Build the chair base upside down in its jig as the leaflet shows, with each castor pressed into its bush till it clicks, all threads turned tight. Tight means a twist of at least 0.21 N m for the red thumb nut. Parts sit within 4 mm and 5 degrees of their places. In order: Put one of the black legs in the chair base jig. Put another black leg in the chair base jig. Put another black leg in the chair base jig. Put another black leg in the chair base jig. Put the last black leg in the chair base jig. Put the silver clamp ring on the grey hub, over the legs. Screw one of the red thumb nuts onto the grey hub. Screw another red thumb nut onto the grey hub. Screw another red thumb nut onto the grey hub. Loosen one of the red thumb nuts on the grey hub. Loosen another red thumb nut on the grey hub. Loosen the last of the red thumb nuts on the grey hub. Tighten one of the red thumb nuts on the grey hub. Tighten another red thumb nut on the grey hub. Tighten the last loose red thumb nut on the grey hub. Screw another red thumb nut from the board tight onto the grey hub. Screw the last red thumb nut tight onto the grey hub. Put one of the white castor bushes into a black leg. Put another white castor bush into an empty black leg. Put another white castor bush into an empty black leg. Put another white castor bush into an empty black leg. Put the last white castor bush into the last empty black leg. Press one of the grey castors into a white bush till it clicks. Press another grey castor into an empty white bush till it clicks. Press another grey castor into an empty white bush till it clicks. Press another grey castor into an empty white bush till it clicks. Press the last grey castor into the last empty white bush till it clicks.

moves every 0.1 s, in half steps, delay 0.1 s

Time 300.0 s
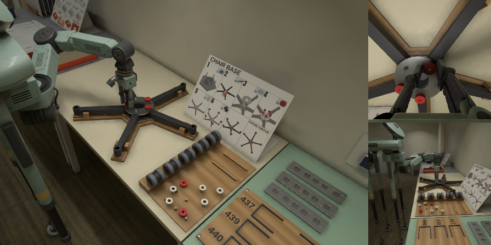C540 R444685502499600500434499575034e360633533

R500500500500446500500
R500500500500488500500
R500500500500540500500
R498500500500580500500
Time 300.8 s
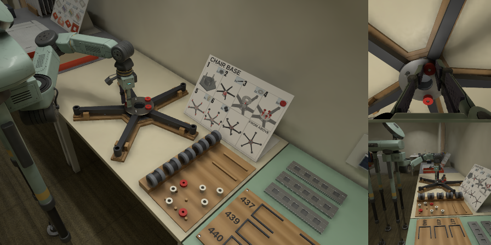C540 R443685502500600500462500593026e360636534

R502500502500582500500
R500500500500562500500
R498500502500536500500
R500500502500522500500
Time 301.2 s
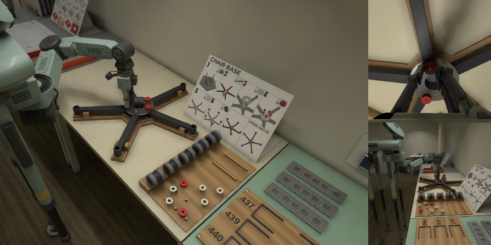C540 R444685502500600500511500599027e362642536

R500500502502512500500
hold
hold
R500500502500504500510
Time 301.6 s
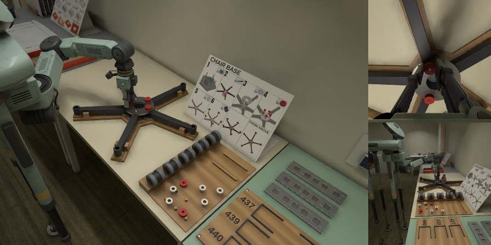C540 R444685502500600500517500599026e362643536

hold
hold
hold
hold
